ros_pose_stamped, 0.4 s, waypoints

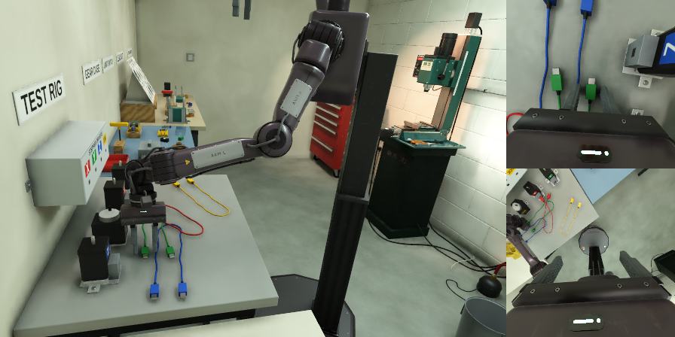R 376 24 644, 0 0 -100, 0 -100 0, 110. L 422 563 20, -15 23 -96, 82 57 0, 38. Base. Camera -16 1173 559, 23 -90 -37, -95 -28 8
right_pose: {position: {x: 0.3755, y: 0.0236, z: 0.6439}, orientation: {x: 1.000, y: 0.000, z: -0.001, w: 0.001}}
right_gripper: {position: 0.1100}
left_pose: {position: {x: 0.4220, y: 0.5627, z: 0.0202}, orientation: {x: -0.459, y: -0.878, z: -0.066, w: 0.123}}
left_gripper: {position: 0.0377}
base: {forward: 0.0000, left: 0.0000, turn_left: 0.000}

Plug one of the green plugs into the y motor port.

right_pose: {position: {x: 0.3754, y: 0.0237, z: 0.6439}, orientation: {x: 1.000, y: 0.000, z: -0.001, w: 0.000}}
left_pose: {position: {x: 0.4219, y: 0.5626, z: 0.0202}, orientation: {x: -0.459, y: -0.878, z: -0.065, w: 0.123}}
left_gripper: {position: 0.0000}
base: {forward: -0.0001, left: -0.0001, turn_left: 0.000}
